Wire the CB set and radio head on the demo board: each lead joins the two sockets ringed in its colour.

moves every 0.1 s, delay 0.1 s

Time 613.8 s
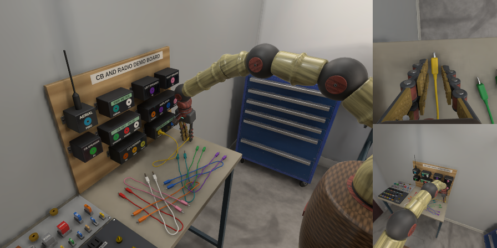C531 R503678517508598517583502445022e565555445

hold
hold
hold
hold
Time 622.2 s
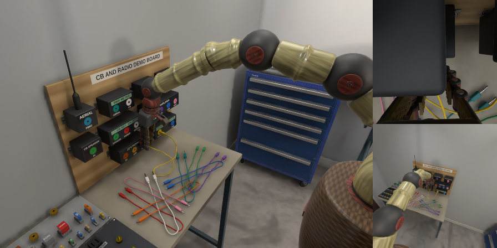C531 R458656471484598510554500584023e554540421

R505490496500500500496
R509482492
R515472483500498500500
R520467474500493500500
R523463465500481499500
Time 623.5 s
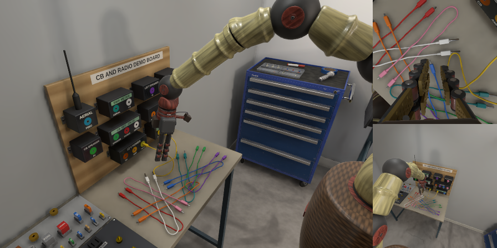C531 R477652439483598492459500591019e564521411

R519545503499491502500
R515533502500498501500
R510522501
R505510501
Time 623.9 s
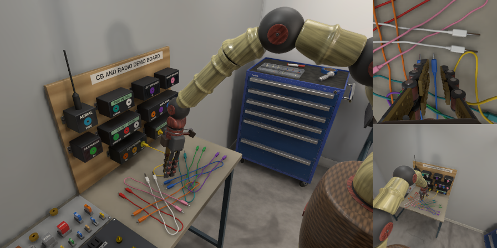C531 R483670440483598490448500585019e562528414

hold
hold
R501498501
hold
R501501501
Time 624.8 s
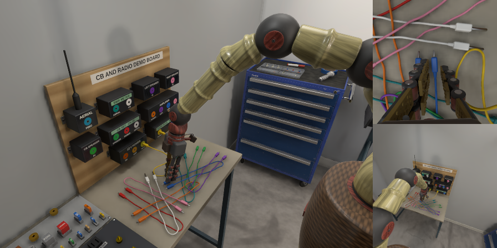C531 R483675440484598490447500585019e561531415

R502507500
R502502500
hold
hold
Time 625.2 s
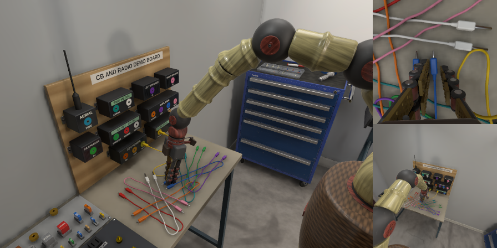C531 R483678440483598490446500584019e560533416

R502500500500500500481
hold
hold
hold
hold
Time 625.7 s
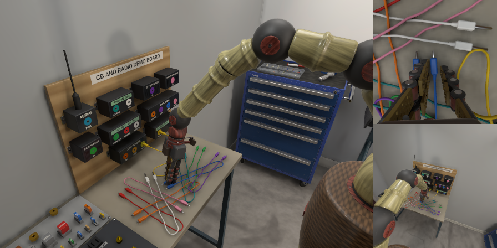C531 R483678440484598489446500584015e560533416

hold
hold
hold
hold
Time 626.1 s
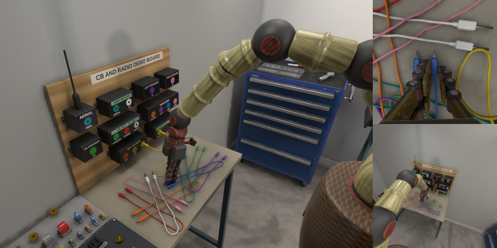C531 R484678440484598489446500584010e560533416

hold
hold
hold
R502489501
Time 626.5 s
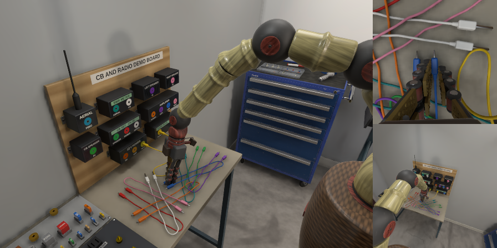C531 R484678440484598489446500584010e560533416

R503479504
R508465511
R516459519500503500500
R525457532500510499500
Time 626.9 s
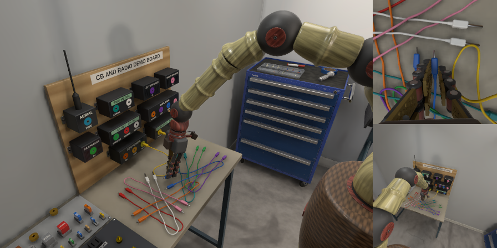C531 R486667444483598490448499585010e565525416

R532461542500519498500
R534469549500526498500
R533476552501531498500
R530483556501533499500
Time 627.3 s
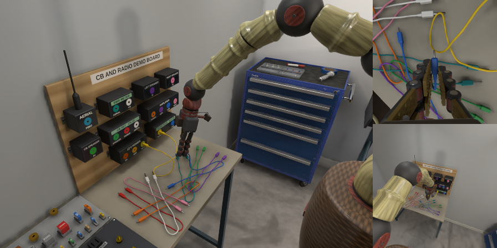C531 R499654463482598496478500598010e576516421

R526487559501534500500
R519492562501533501500
R512497564501533501500
R500503564501532502500
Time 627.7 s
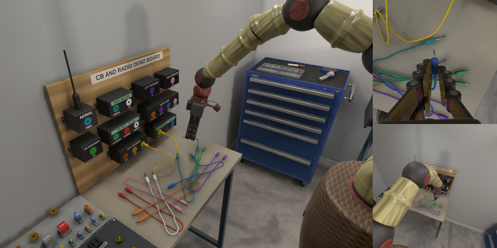C531 R506651485481598504519500598010e581515427

R488507563501529503500
R477509554502521502500
R472509543502512501500
R473506528502505501500
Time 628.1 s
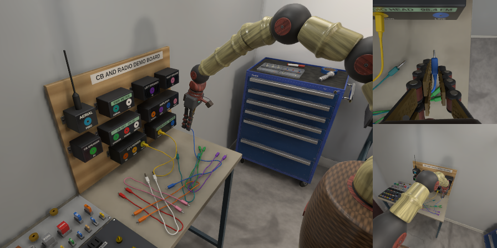C531 R499655511482598511554500584010e576530441

R480503517
R489499507
hold
hold
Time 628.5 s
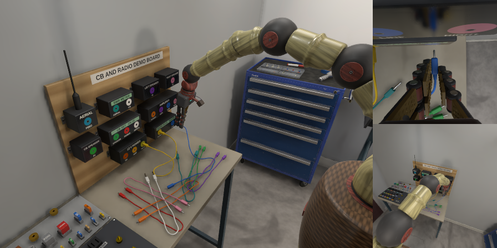C531 R493656516482598512555500584010e573536443

hold
hold
hold
R500500500
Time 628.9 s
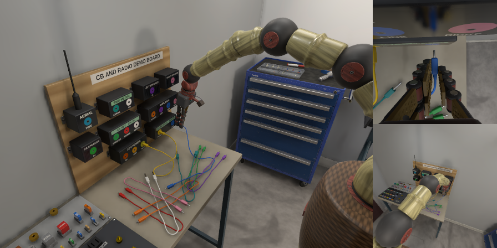C531 R493656515482598512555500584010e573536443

hold
hold
hold
R501498499
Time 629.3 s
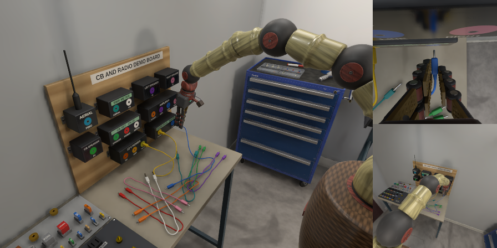C531 R493656516482598512554500584010e573537443

hold
hold
R500497500
R498497501
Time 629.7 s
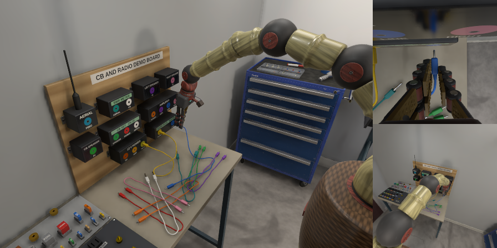C531 R493656516482598512554500584010e573537443

R496497503500501500500
R494498504
R492497505500500501500
R492497506501500502500
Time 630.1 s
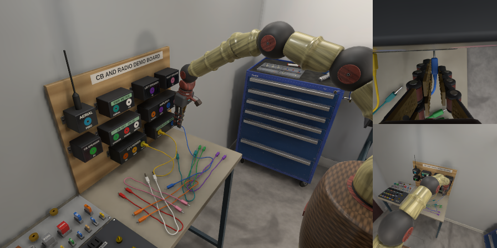C531 R490656517482598512555500583010e571539444

R490497507502500503500
R490495507502500503500
R488494508
R487494509502500503500
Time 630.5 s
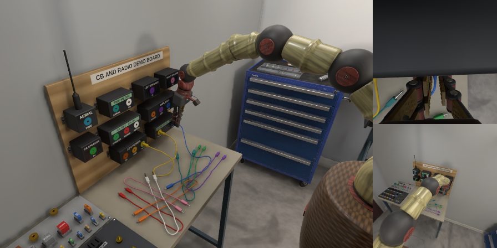C531 R488656518481597512555500584010e570542445

R486493510
R484493511
hold
R484493511
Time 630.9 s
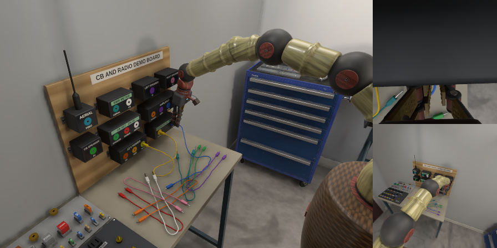C531 R488656518482598511555501584010e569545446

hold
hold
R489494508
R493495505502500503500
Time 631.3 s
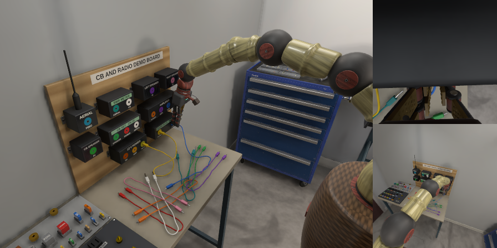C531 R488656518481598512555501584010e569545446

R497497502501500501500
R501498499
R502498499
hold
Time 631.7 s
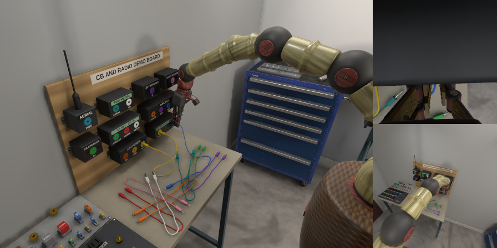C531 R488656518481597512555500584010e570542445

R501498499500500500500
hold
hold
R502498499500500500513
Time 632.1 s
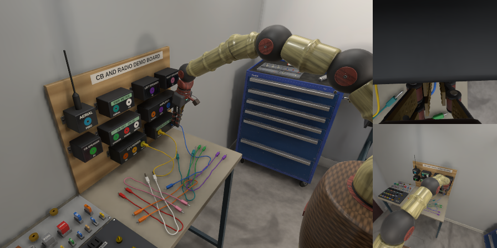C531 R488656518481597512555500584010e570541444

hold
hold
hold
hold
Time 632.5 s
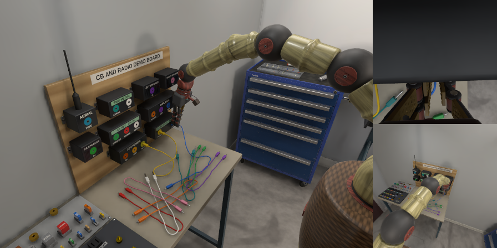C531 R489656518481597512555500583013e571541444

hold
hold
hold
R501498499
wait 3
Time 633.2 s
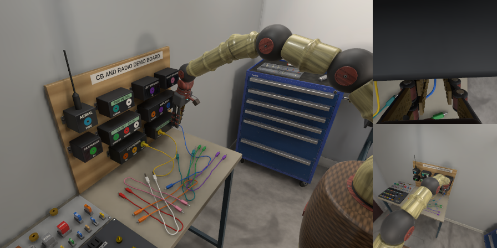C531 R489656518481597512555500583023e571541444

hold
R502497499
hold
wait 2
R504489497
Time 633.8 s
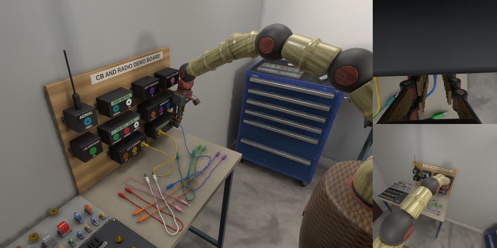C531 R489656518481597512555500583023e571540444

R507477494
R509461489
R510452484
R508443478
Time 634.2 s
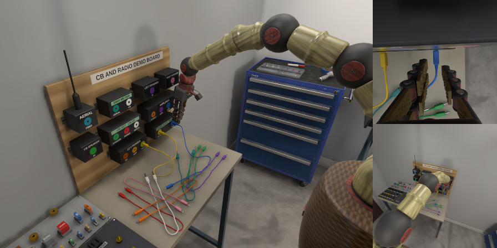C531 R492643514481597512555500583023e575529440

R506440472
R503440466
R501443461
R498447456
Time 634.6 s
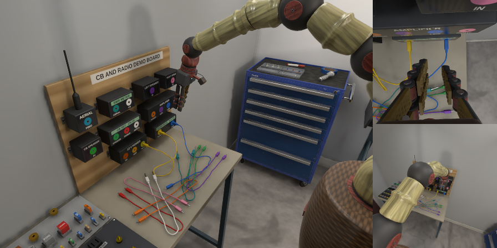C531 R493620501481597513555500583023e581511428

R495451451
R492457447
R490463443
R488472440
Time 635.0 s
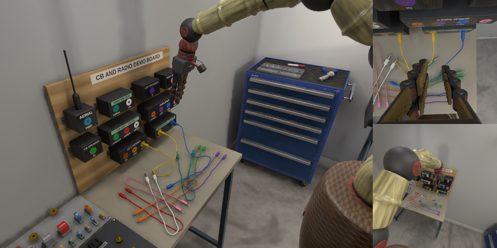C531 R490602480481597513555500583023e585499414

R485481438
R483493437
R481504437
R480518441499501500500
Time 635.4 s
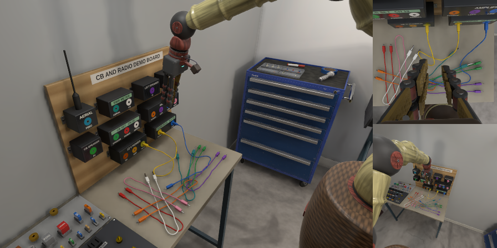C531 R483599454481597513555500583023e585495402

R479529447499504500500
R481540456498513499500
R482548465498523499500
R485555475498529499500
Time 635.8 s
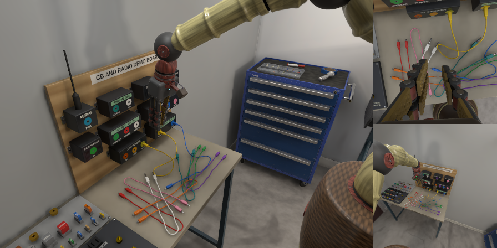C531 R474615435485598514569500572023e575501396

R488559485499530500500
R491561495499528500500
R494563502500523501500
R496563510500514501500
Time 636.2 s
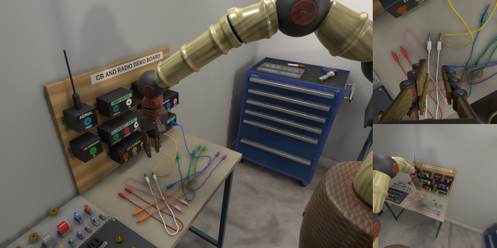C531 R469637431493598517590499544023e564512396

R498562515500506501500
R500556519
R502549520
R502537517
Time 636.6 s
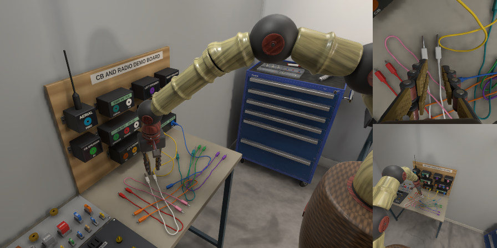C531 R468665438494598518593499536023e553532402

R503526513
R502512508
hold
hold
